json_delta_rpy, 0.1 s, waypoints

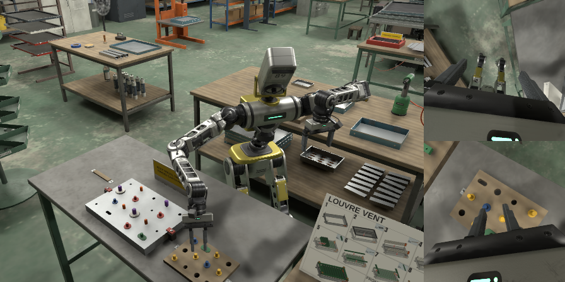R 558 -530 83, 55 -14 -82, -25 -97 0, 34. L 402 34 312, 0 0 -100, 0 -100 0, 110. Base. Camera 1430 -791 1051, -82 29 -50, 34 94 0

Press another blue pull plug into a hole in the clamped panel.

{"right": {"position": {"x": 17.2, "y": 11.1, "z": -10.2}, "rotation": {"roll": -0.2, "pitch": -0.3, "yaw": -1.3}}, "left": {"position": {"x": -0.3, "y": 0.6, "z": 0.0}}}
